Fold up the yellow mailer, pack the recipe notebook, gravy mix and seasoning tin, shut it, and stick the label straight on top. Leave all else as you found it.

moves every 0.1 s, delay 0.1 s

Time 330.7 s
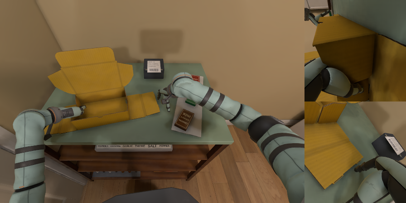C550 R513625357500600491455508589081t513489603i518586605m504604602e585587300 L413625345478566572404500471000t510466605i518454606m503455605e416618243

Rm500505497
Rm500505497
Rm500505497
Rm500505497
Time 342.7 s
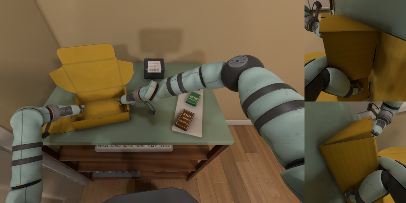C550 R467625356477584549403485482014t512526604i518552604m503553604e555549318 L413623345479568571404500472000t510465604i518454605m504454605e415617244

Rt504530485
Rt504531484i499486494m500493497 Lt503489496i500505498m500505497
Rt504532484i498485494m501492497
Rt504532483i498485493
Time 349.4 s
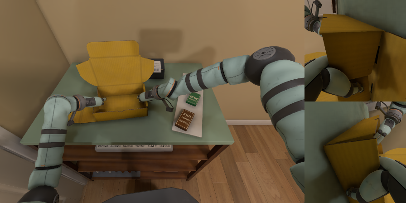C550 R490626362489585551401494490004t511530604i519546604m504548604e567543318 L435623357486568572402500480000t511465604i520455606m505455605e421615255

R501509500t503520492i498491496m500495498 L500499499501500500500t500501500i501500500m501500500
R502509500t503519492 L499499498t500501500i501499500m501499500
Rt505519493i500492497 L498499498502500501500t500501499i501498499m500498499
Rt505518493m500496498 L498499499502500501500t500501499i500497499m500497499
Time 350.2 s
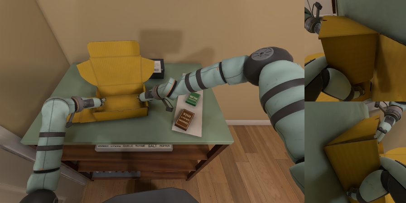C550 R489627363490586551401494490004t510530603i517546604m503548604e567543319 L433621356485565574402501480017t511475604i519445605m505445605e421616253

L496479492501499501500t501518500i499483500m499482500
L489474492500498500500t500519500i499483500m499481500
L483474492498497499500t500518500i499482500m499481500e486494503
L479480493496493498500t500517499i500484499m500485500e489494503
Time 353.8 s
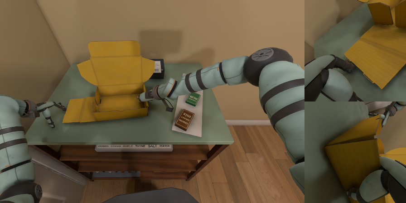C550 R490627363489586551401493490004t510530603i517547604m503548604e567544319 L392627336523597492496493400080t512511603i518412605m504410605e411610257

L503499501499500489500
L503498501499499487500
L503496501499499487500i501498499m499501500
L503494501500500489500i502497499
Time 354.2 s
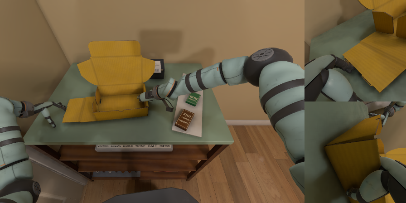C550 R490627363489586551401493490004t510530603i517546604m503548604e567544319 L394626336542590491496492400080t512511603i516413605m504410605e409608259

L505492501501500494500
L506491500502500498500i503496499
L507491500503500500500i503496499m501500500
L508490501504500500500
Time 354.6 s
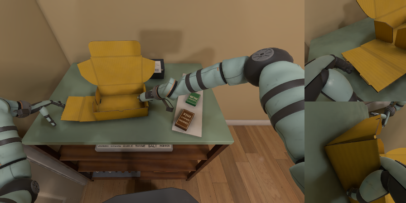C550 R490627363489586551401493490004t510530603i517546604m503548604e567544319 L395623336547588494496495400080t512511603i517411604m503411605e409608259

L510491501506500500500e510506499
L512493501509499500500
L514495502511499500500i503499500
R501509500502499501500 L514497501513499500500
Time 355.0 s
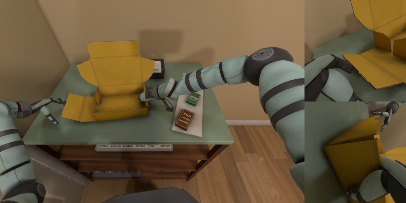C550 R490627363490586551401494490004t510530604i517546604m503548604e567543319 L399620337547588505498506400080t512511603i517410604m504411605e413611257

L514499501514499500500i503499500e517512486
R501508500 L512500501514498500500i502500500e512511483
L507500501509499500500e507507488
Li501501500
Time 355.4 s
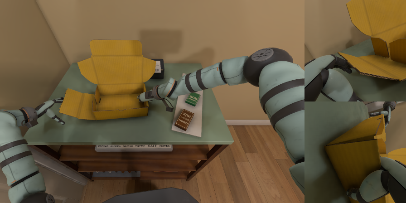C550 R489627363489586550401493490004t509530603i517547604m503548604e567544319 L403619337547585524501526403080t512511603i519410604m504411605e419616251

hold
Li500499500
Li499497499
hold
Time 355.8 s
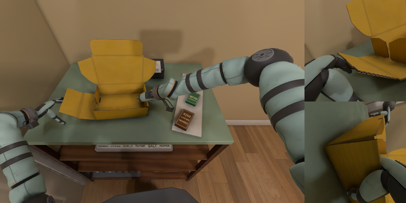C550 R489627363488586550401493490004t509530603i517547604m503548604e567544318 L404619338547585524501527404080t512511603i519411604m504411605e420617250

L501499500501500500500
L502498501504499500500i499499500
L503497501508498500500e504504491
R500508500502500499500 L504494501512497500500e505507485
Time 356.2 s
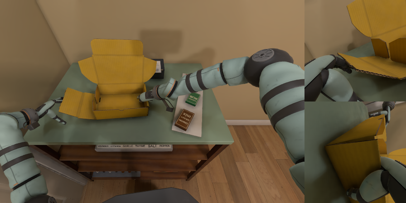C550 R489627363488586550401493490004t509530603i517547604m503548604e567544318 L404619338547584529502531405080t512510603i518410604m504411605e421617250

R500508500502500498500 L506493501516496501500e510508483
R500508500502500497500 L510492502517495500500e515509483
R500507500502500497500 L515491503517495499500e518508484
R500507500502500497500 L519492505517494499500e523507485
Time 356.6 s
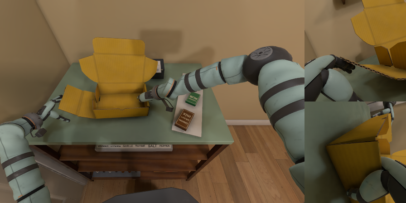C550 R490627363491585552401496489004t509530603i516547604m503548604e565542319 L408615340543573553509555417080t512510603i517411604m504411605e427621241

R500507500502500497500 L521493506517493500500e526506487
R500507500501501497500 L521493506515494500500e522504488
R500507500501501497500 L521492506512497500500i502498499e512503491
R500507500502500497500 L520489505507505501500e490500495
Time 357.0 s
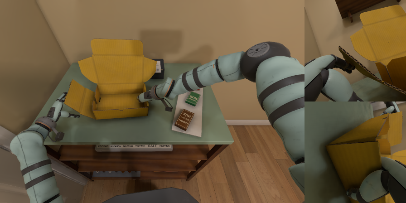C550 R489627363494585552401499490004t510530603i516547603m503548604e563541319 L416612342538560570515571431080t512510603i517412604m504411605e435623237

L517488504501512503500e470497500
L513490503499513503500e467495503
L509493502498510502500i502495498e474495504
L505495501499506501500
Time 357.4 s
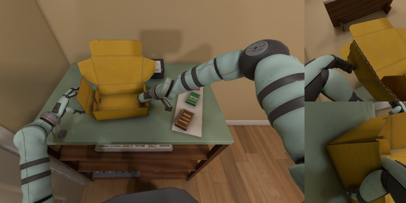C550 R489627363495585553401501489004t510530603i516547603m503548604e562539319 L423608344546560565502573431080t512510603i518413605m504411605e427622236

hold
Li501495498
Li501495498
Li501495498
Li500495498
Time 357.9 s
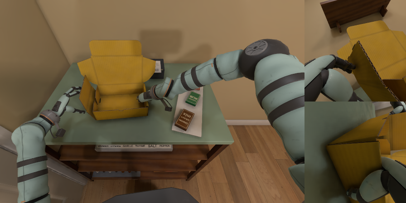C550 R489627363496585553401501489004t510530603i516547603m503548604e561539319 L424607344548561563500572431080t512510603i518411604m504411605e423621237

Lt500496501i500499499m500501500
L502499502500504501500t500489501i500508501m500506500
L505500505501509503500t500484501i500512501m500512500
L508500507502513505500i500511500m500512500
L509500508502515506500t500495500i500507499m500511500
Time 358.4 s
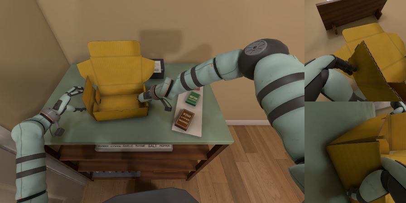C550 R489627363496585553401502490004t509530603i517547603m503548604e561539319 L425607345551562560491573432065t513498605i517420606m504419605e421620238

L510500508502516506500t500498500i500502499m500505500
L510500508502516505500t500498500m499500500
L509499507502516506500t500493500i500503500m499500500
L507499507501516507500t501488500i500507501m500502500
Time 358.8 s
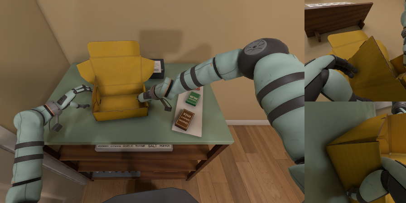C550 R489627363496585553401502490004t509530603i517547603m503548604e561539319 L429608348559564548469574440056t513494604i517425605m503425605e413616246

L507500507501516507500t500501500i501503500m500502500
L507500507501516507500
L507500507501516507500
L507500507501516507500i502499500
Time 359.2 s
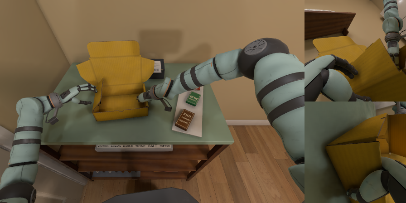C550 R490627363496585553401502490004t509530603i517547603m503548604e561539319 L432608351563570533446570453051t512492605i517429605m503427605e407607259

L508500507501516507500
L508500507501515507500i501498501
L507499508501515508500
L507499507501515508500
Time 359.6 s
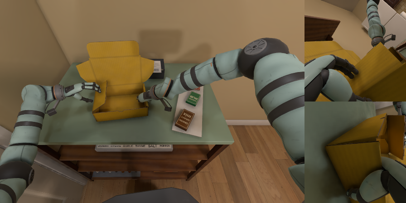C550 R489627363497585553401502490004t509530603i517546603m503548604e561538319 L434608354562576520430565470053t512493605i518428606m503427605e405597271

L507501505501510510500i500499500
L507502502501503513500
L506503500501497514500
L506503499502494515500
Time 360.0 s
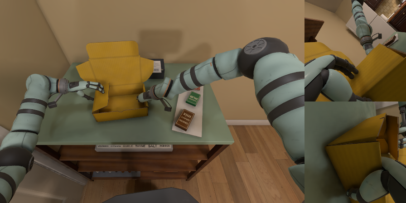C550 R489627363497585553401503490004t509530603i517546603m503548604e561538319 L436609355551584516419554476053t512493605i518427606m503428605e405593275

L506504498502493516500i499501500
L506505498502493516500
L506504499502494515500
L505503500502494513500e502505496
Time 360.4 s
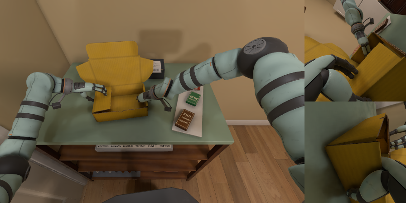C550 R489627363497585553401503490004t509530603i517546603m503548604e560538319 L437612354528593523411535469053t512493605i518428606m503428605e404596270

L504502500501496508500i500500499
hold
L501500500500500501500
hold
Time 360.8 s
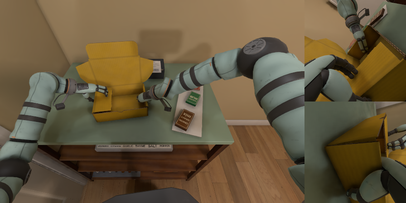C550 R489627363497585553401503490004t509530603i517546603m503548604e560538319 L438613354518595525410526465053t512493605i517427605m503428605e404598269

hold
L501503500502502503500t500499500i501503501m500501500
L501507500504504505500t500495500i500507501m500505500
L502510500505505507500
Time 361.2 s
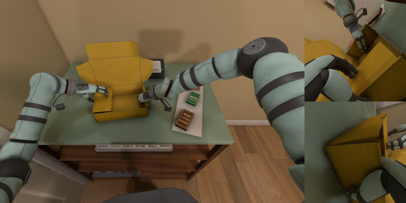C550 R489627363497585553401503490004t509530603i517546603m503548604e560538319 L437614354516595527409524468053t512493605i517427605m503428605e404598269

L501511500505505508500t500495500i500505500m500505500
L501510499506504508500t500501500i501499500m500505500
L500510499506503507500m500502500
L499510500506501507500t501495500i500504500
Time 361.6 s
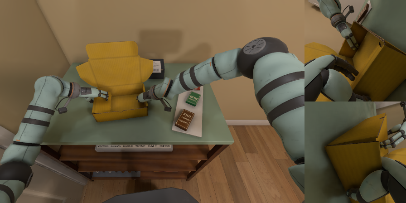C550 R489627363497585553401503490004t509530603i517546603m503548604e560538319 L437619354506593536404516476046t512491605i518430605m503434605e405600267

L499510500507500506500t501492499m500501499
L498509501507500505500i500506499m500502499
L498509501506500505500t500494499i500506499m500503499
L498508501506499505500m500503500
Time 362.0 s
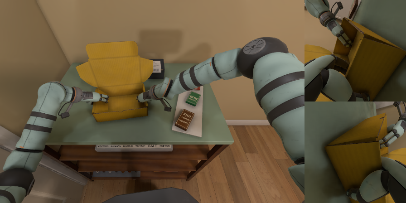C550 R489627363497585553401503490004t509530603i517546603m503548604e560538319 L436622355500590544403511478036t513484604i518434605m503435604e406603264

L498507500505499504500t500496500i500505500m500503500
L498506500504500503500t500496500i500505500m500503500
L498505500504500502500t500495500i500505500m500503500
L499503501t500494499i500506499m500504500
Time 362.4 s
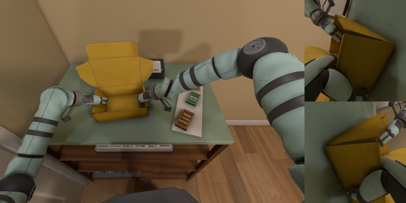C550 R489627363497585553401503490004t509530603i517546603m503548604e560538319 L434625355495586550403507478028t513479604i517438605m503439604e407606261

Lt500494499i500507499m500504500
Lt500493499i500508499m500505500
L500500500t500492498i500508499
Lt501491498i500509499m501505499
R501499500500500500500 L501499501t501489497i500510498m501506498
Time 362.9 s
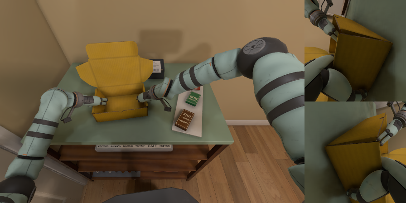C550 R489627363497585553401503490004t509530603i517546603m503548604e560538319 L434626355495585552403507478023t513476604i517440605m503441605e407607260

Lt501489497
Rt505517494 Lt501488497
hold
hold
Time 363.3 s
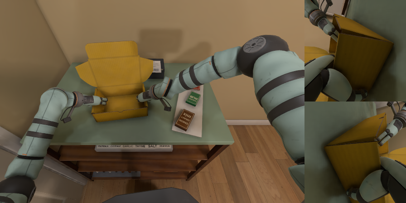C550 R489627363498585553400503491004t510530604i517547604m503548604e559537318 L434626354495586551403507478022t513477604i518442605m504442605e407606259

L498505498501500500500t501487496
L497510497502500501500t501489496i500508498m500504499
L497511498t502490497
L498511499t502492498
